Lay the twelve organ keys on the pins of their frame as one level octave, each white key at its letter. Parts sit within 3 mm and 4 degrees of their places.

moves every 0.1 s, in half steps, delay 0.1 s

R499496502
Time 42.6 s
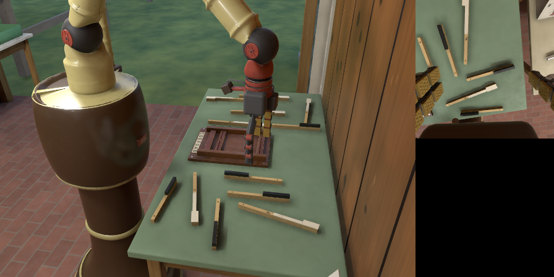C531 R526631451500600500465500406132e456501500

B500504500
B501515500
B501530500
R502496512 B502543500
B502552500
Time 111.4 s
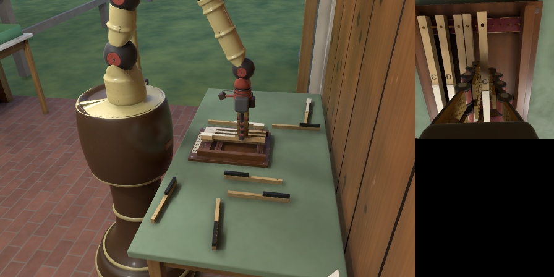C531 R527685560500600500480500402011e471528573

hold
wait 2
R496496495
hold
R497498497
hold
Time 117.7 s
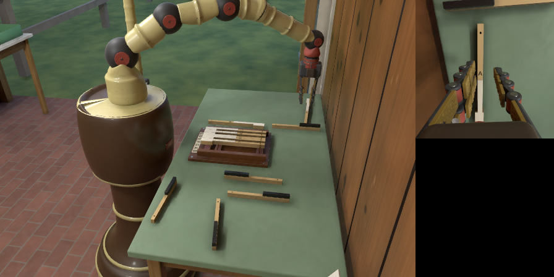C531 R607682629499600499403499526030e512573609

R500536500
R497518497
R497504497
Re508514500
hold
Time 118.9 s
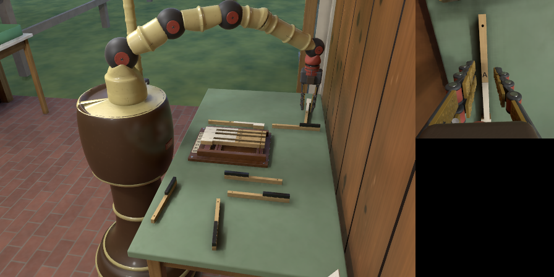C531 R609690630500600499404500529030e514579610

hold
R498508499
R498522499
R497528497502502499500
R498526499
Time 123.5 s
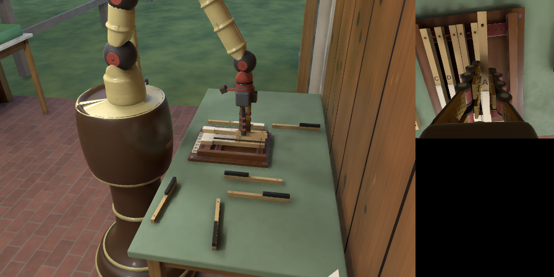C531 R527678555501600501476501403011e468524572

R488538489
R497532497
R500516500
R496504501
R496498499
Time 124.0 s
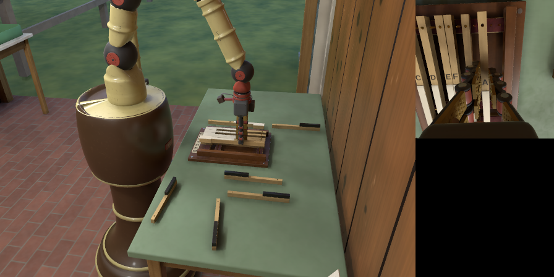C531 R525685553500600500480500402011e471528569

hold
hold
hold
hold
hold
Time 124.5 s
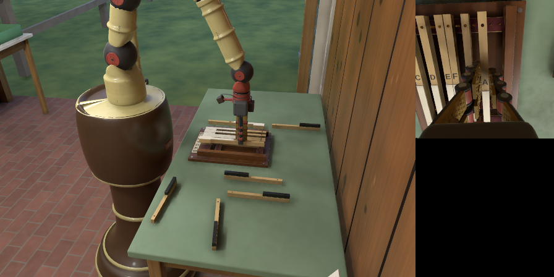C531 R525685553500600500480500402011e471528569

R500498500
hold
hold
R498496499
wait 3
R498498499
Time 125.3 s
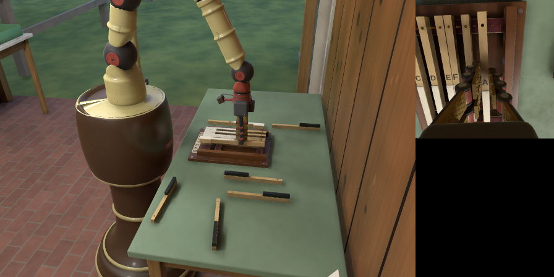C531 R525686553500600500480500402011e471528569

R498500499
R498502499
R496504499
R496506499
R498506499
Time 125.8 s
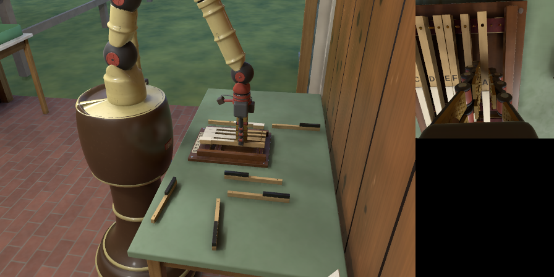C531 R525687553500600500480500402011e472529569

R498504499
R498502501
R496502501500502500500
R498502499
R498504499
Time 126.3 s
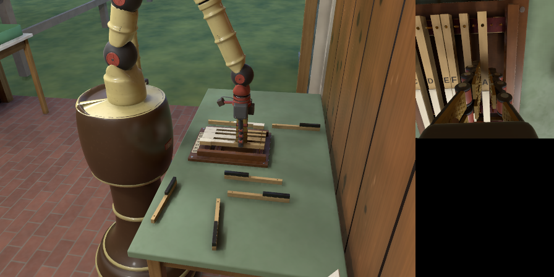C531 R525689553500600500479500402011e473530569

R498504499
R498504499
R498506499
R498506499
R498504499
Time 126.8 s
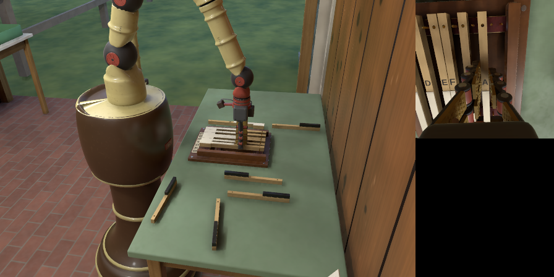C531 R525691553500600500479500402011e474531568

R498500499
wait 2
R498498501500500500510
R498498501500500500504
hold
R498498499
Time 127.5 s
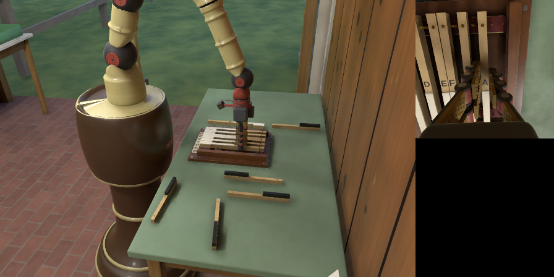C531 R525692553500600500479500402014e475532568

hold
hold
hold
hold
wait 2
R498488499
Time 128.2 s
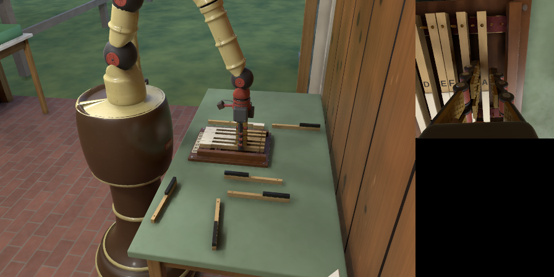C531 R525692553500600500479500402015e475532568

R498476501500500500515
R498454501500498500500
R497438503500494500500
R495442512502480499500
R494460523502464499500
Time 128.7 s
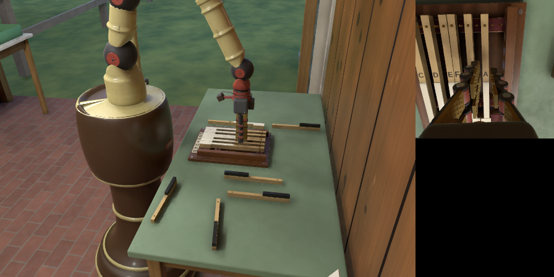C531 R525682554500600500483500401017e470527570

R492480536500448500500
R490492545500436500500
R490498549500430500500
R488498552501426502500
R488498550501426502500
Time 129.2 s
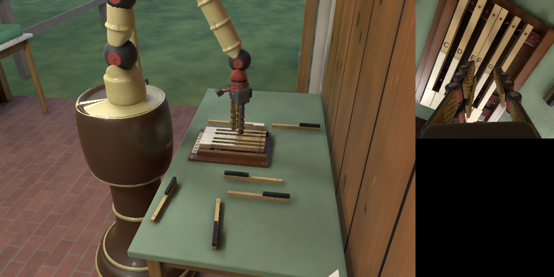C531 R523679565500600500537500407030e466523576

R490496549500426500500
R488496552502426499500
R486496552502426499500
R486498550502426499500
R488498550500426500500
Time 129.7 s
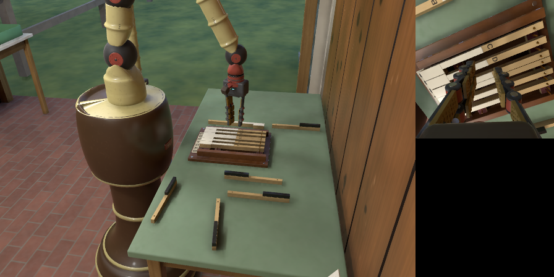C531 R521678579500600500588500453030e464522583

R490496551500426500500
R490496551502426499500
R488496550502426501500
R488498550502426501500
R490498551502426499500
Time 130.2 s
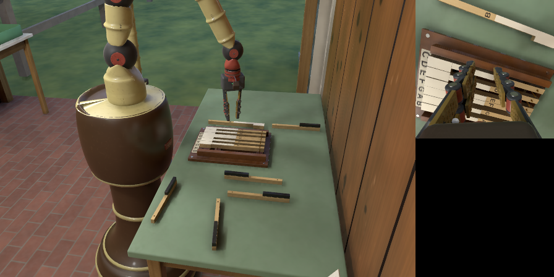C531 R519678593499600499598501521030e463521590

R488496552502426499500
R488496550500426500500
R488496550500428500500
R490498549502428499500
R489498547502430499500
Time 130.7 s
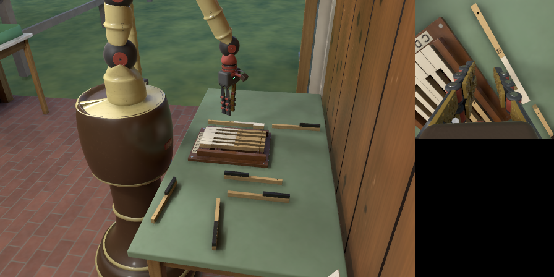C531 R516678608500600499562501579030e462521597

R491508540502442501500
R493520531502456501500
R493536517502472499500
R495544506502488499500
R496536501500496500500
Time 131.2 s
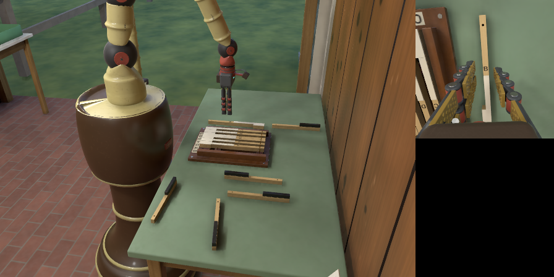C531 R515685616500600500524500597030e465524602

R498520501
R496506499
hold
hold
hold
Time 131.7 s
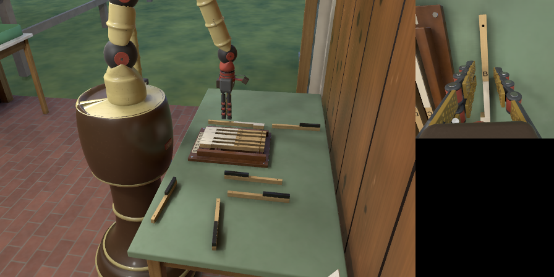C531 R515689616500600499523501597030e469527604

R499510498
R499524498
R498530499502500499500
R498528501
R498520499
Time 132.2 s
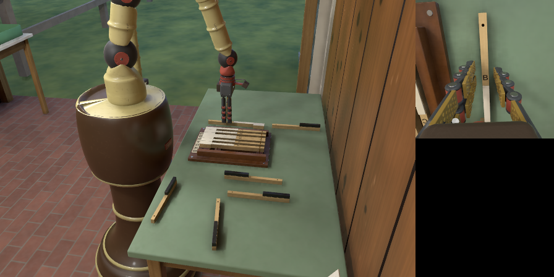C531 R515695616499600500523500597030e472531604

R498510499
R498502499
hold
R498498499500500500470
hold
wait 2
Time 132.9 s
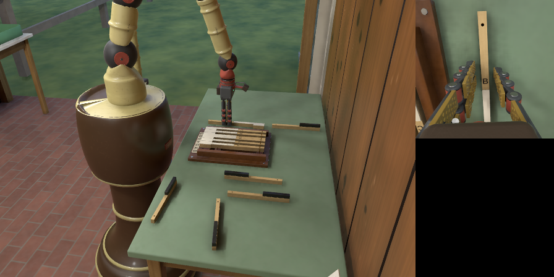C531 R515698616500600500523500597030e474533605

hold
hold
hold
hold
hold
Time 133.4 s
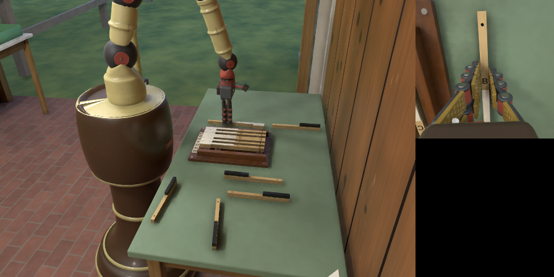C531 R515698616500600500523500597012e474533605

hold
hold
hold
R498490499
R498478499
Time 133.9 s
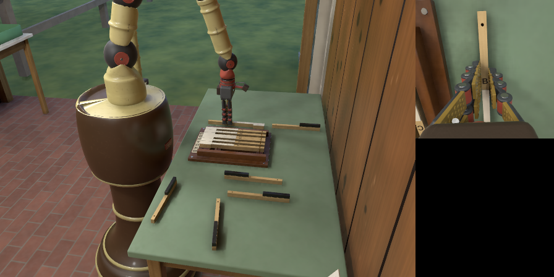C531 R515698616500600500523500597011e474533605

R498454499
R498432499500502500500
R500418494500508500500
R500420485500518500500
R504440472500534500500
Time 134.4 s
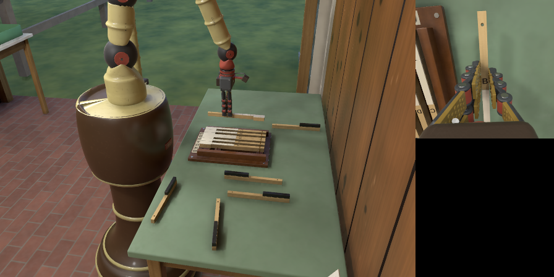C531 R515685616500600500525500597011e465524602

R504464459498552501500
R508484450498564501500
R509494445500568500500
R506498442500570500500
R504496443498572501500
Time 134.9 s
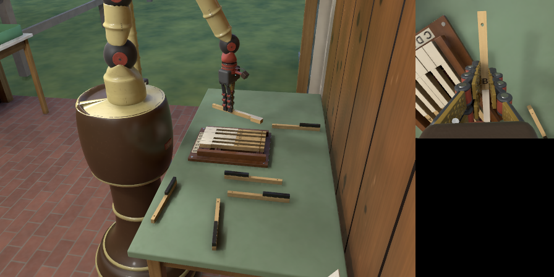C531 R517676605500600501567500574011e460520596

R504496443498572501500
R504496444498572499500
R504496444498572499500
R504496444498570501500
R506496442500570500500
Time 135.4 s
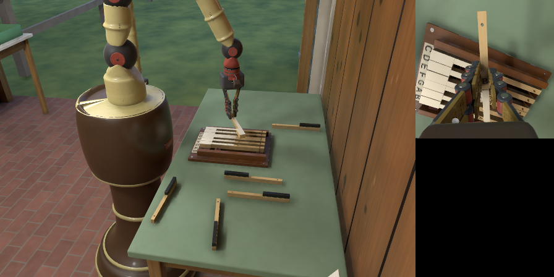C531 R518676590500600500599500515011e461520588

R506498442499572498500
R504498443498572499500
R504498444498572501500
R506496444498572501500
R506496444498570501500
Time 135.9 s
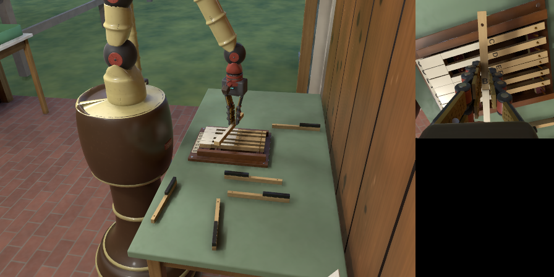C531 R520676575500600501587500450011e462520581

R504496444500570500500
R504496444500572500500
R504496443498572501500
R506498442498570501500
R504498444498568499500
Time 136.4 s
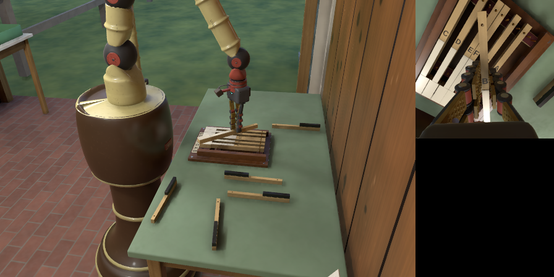C531 R522676559500600501536501407011e464522574

R505498448498566499500
R504502459500554500500
R502510470500538500500
R499524484498520501500
R498534492498508501500
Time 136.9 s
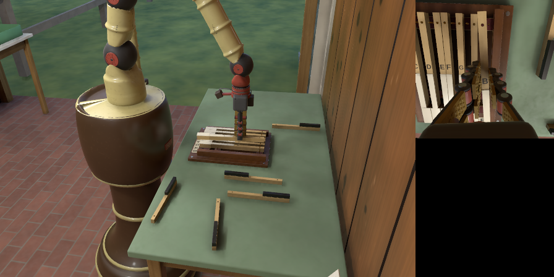C531 R524678547500600501484501401011e466524568

R498532499
R498518501499500498500
R496506501
hold
hold
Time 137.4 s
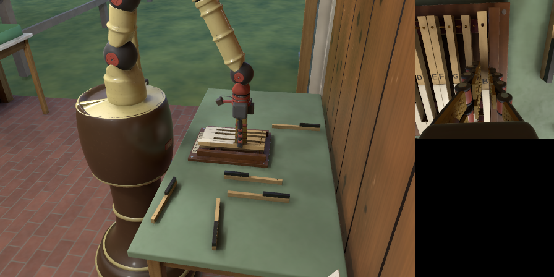C531 R524685547500600500480500402011e470528566

hold
R498498499
R498500499
R498500499
R498502499
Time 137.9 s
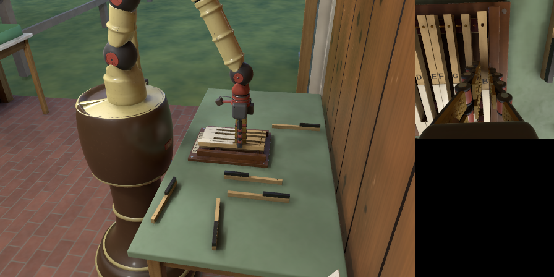C531 R524685547500600500480500402011e470528566

R498504499
R498504499
R498504499
R498504499
R498504501500502500500
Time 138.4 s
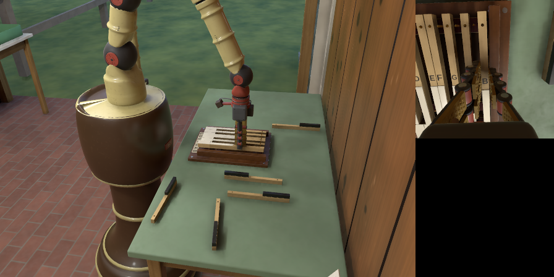C531 R524687547500600500480500402011e471529566

R498502501
R498502501
R498502499
R498504499
R498504499
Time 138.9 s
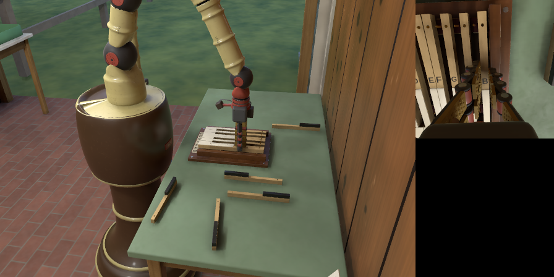C531 R524689547500600500479500402011e472530565

R498506499
R498506499
hold
hold
hold
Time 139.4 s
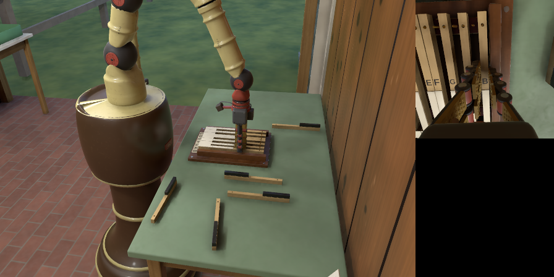C531 R524690547500600500479500402011e473532565

hold
hold
R498498499502500499510
R498498499502500499504
hold
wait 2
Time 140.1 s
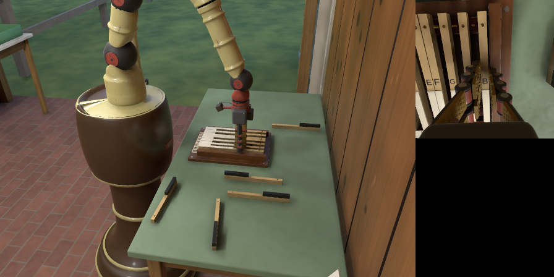C531 R524691547500600501479501402011e473532565

hold
hold
hold
R498490499
R498480499500500500514
R498460499
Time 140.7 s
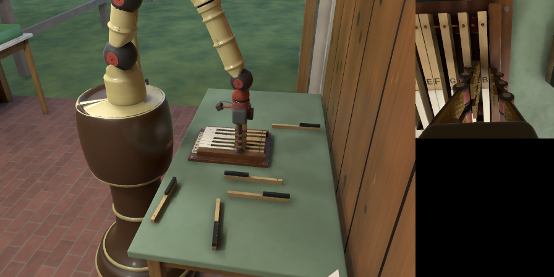C531 R524689547500600500479500402015e473531565

R498448494
R501448475
R499462454500502500500
R501480427
R503492405
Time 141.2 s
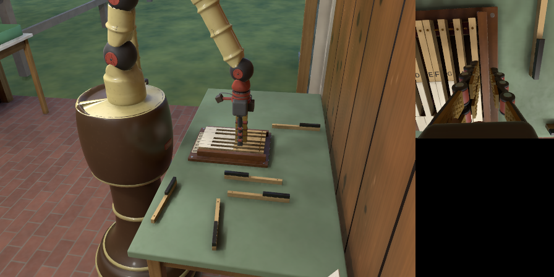C531 R524679540500600500479500402020e467526564

R504498394
R503500397498502501500
R501504418
R499512442
R497524470
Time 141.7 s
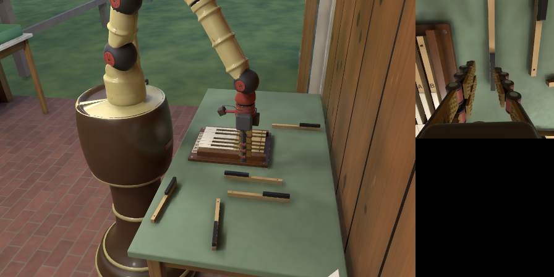C531 R525680515500600501478501402029e467530551

R498532488
R500528500
R501516502
R499504502
hold
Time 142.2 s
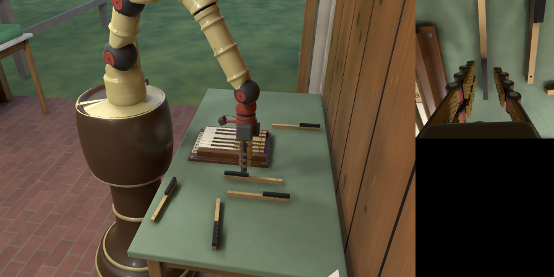C531 R525687512500600500478500402029e471535547

hold
hold
hold
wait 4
R499510502
R498524501
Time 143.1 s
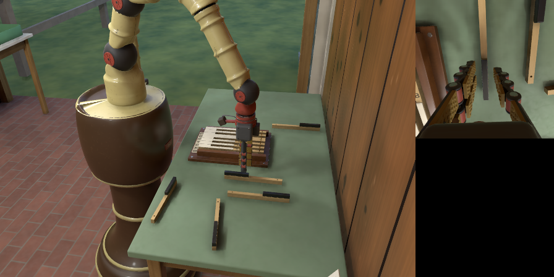C531 R525687512500600500478500402029e471535547

R498530501
R498528501
R496520501
R496510501
R498502501
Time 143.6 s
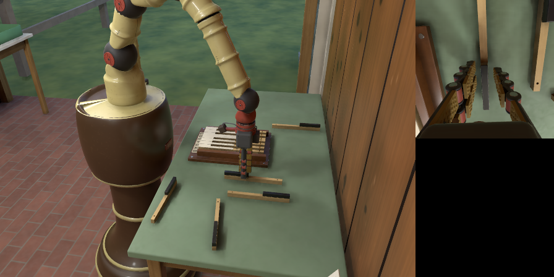C531 R525694512500600500478500403029e474539545

hold
hold
R499498502500500500471
hold
hold
hold
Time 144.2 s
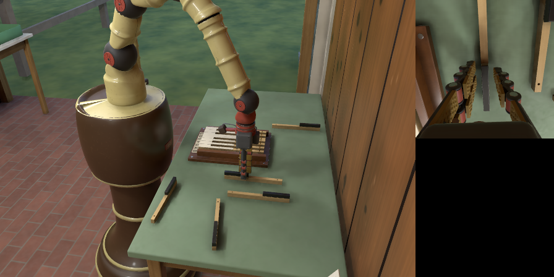C531 R525695512500600500478500403029e474540545

hold
hold
hold
hold
hold
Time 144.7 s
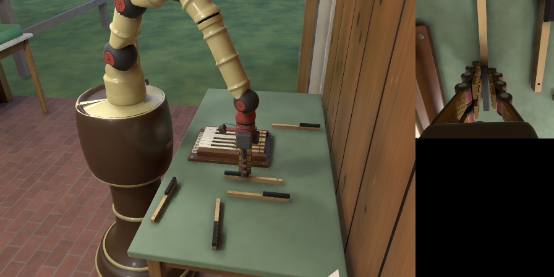C531 R525695512500600500478500403011e474540545

hold
hold
hold
R498490501
R498480501
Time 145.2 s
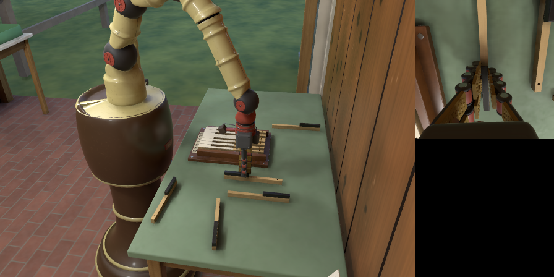C531 R525695512500600500478500403011e474540545

R498456501
R499436502
R498420513
R496420528
R496436556501500502500
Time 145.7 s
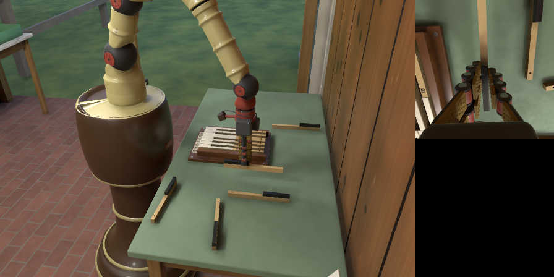C531 R525680514500600500478500403011e469532549

R494462583501500504500
R492482607502500506500
R491492617
R491498622503498503500
R489498622505498503500
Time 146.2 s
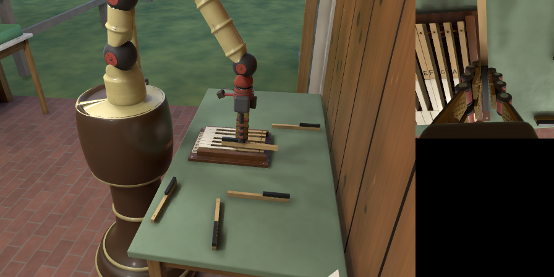C531 R524673539497600499478499402011e464523563

R489498622505500503500
R488498620503500503500
R489498616503498503500
R490498607503498503500
R492500584505500503500
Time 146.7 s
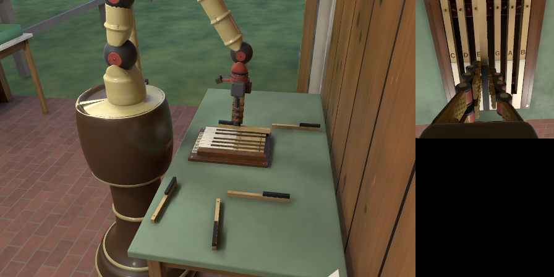C531 R522673572494600500479499402011e463521579

R494506556
R496518528
R497528509
R498524501
R498514499500500500500
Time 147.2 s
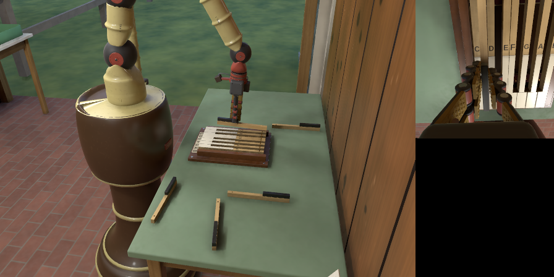C531 R521678582493600502479501402011e466523584

R496504499
hold
hold
hold
hold
hold
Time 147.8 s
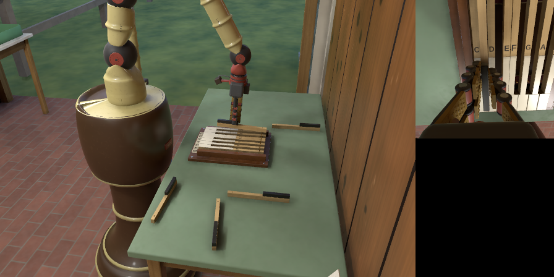C531 R521680583493600502479500402011e468524584

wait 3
R497500497
R495502497
R496502499
R498502499
R498504499
